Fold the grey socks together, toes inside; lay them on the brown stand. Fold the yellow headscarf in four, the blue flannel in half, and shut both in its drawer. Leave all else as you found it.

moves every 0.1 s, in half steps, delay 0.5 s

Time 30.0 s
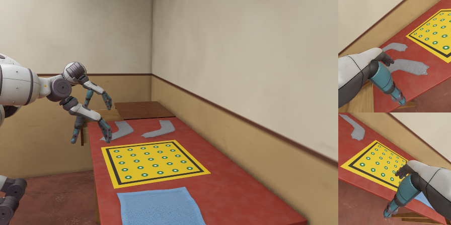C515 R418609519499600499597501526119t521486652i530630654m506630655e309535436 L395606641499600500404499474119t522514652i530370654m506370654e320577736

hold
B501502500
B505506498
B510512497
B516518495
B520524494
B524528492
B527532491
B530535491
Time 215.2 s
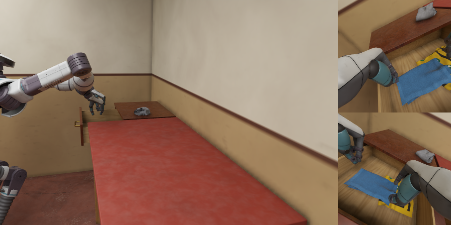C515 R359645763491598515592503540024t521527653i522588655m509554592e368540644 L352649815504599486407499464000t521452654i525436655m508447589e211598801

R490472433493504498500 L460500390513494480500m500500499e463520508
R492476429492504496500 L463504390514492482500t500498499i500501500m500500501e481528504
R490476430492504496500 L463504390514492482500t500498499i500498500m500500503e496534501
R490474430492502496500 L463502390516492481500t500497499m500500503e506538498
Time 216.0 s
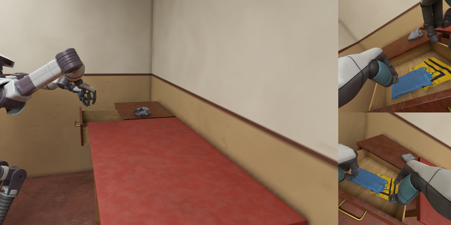C515 R351621740495599510593501538024t521527653i522588655m509554592e363535619 L335637782529595506414529458000t521453654i525437655m508446587e187594807

R491476434492504496500 L465516394516490481500e572548476
R492480443 L469544408517490480500e570566473
R494486455493502498500 L474574429517490480500e560582470
R498492474 L480602457517490482500t500497499i500498501e539590468
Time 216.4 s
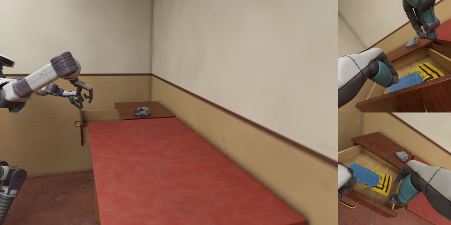C515 R348615726497600506593501536024t521527653i522588655m509554592e362539605 L328636759543589518422546457000t521453653i526437655m508446590e189603807

R500498490 L487612480515490484500e518588471
R499500498 L491608494514492485500e506578475
L493594498510494487500t500496499i500501500m500500499e502564479
L498560497m500500498
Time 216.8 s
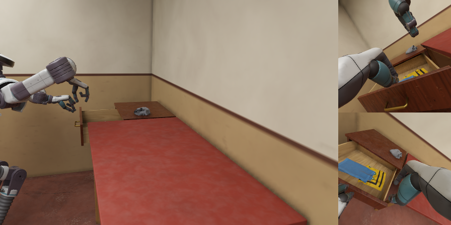C515 R346610712500600503594499534024t521527653i522588655m509554592e362546594 L321639738554579529433562459000t521453654i526437654m508446590e201613803

L499524498503498498500m500500497
L500504500m500500497
hold
Lm500500498
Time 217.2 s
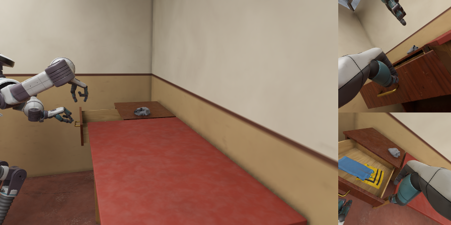C515 R346609709500600500594500533024t521527653i522588655m509554592e361548591 L317660732562567540444574462000t521453653i526436655m508446590e206631797

hold
hold
L503500500
hold
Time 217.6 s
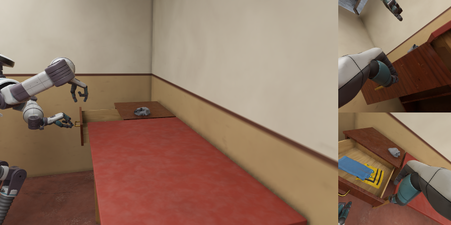C515 R346609708500600500594500533024t521527653i522588655m509554592e361548591 L317667732564564543448577464000t521451653i525435655m508446587e206636795

L503500500
hold
hold
L518500507e496516495
L538500514e493530490
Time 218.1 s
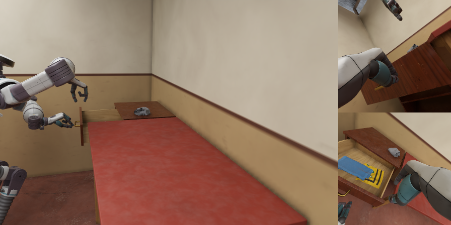C515 R346609709500600500594500533024t521527653i522588655m509554592e361548591 L317667732564564543447577464000t521451653i525435655m508446586e206636795

L549500518t501497499e502524489
L552500519e512504493
L561500522e524492495
L572500526e532488493
L586500531e538488491
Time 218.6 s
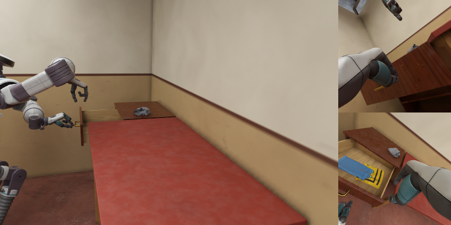C515 R346609709500600500594500533024t521527653i522588655m509554592e361548591 L319667733564564543447577464000t521451653i525435655m508446586e206637794

L598502534t500494498e543488488
L602502536t500495498i500496501e545488484
L602504536e548488481
L601504534e549490478
